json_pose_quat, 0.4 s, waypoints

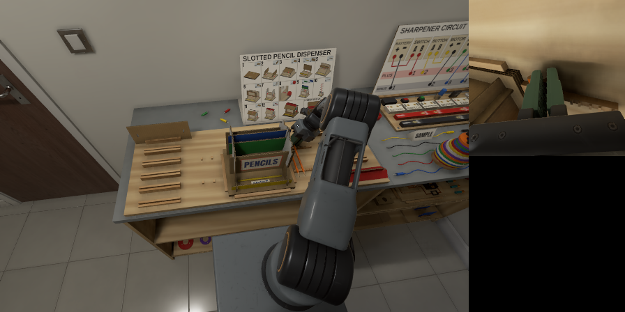R 547 -175 38, 0 43 -90, 0 -90 -43, 6. Base. Head -8 55. Camera 11 156 753, 57 -8 -82, -14 -99 0
{"arm": {"position": [0.547, -0.175, 0.038], "rotation": [0.219, -0.976, 0.001, -0.002], "gripper": 0.006}, "base": [0.000, 0.000, 0.000], "head": [-0.141, 0.959]}

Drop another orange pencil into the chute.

{"arm": {"position": [0.535, -0.137, 0.173], "rotation": [0.196, -0.958, -0.208, -0.028], "gripper": 0.000}, "head": [-0.142, 0.959]}
